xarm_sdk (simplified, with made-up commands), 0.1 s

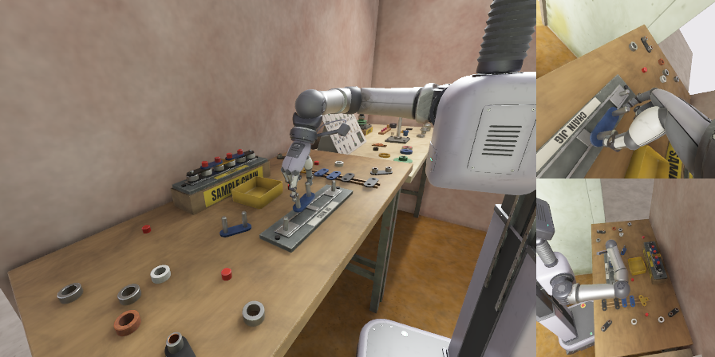R 393 88 88, -6 -22 -97, 28 93 -23, 39, tips 13 4 105, 13 73 105, 5 38 53, -9 37 47. Base. Camera 233 609 340, 40 -84 -38, -91 -41 -6
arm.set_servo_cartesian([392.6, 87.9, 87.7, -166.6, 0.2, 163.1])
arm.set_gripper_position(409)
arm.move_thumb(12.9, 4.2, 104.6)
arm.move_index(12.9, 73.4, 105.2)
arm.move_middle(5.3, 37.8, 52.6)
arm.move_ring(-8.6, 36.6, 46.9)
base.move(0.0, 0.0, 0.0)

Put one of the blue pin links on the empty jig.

arm.set_servo_cartesian([385.1, 88.7, 76.5, -166.0, 0.0, 164.8])
arm.set_gripper_position(251)
arm.move_thumb(12.9, 18.2, 104.8)
arm.move_index(12.9, 59.8, 105.4)
arm.move_middle(5.3, 37.8, 52.5)
arm.move_ring(-8.6, 36.7, 47.0)
base.move(0.0, 0.3, 0.0)
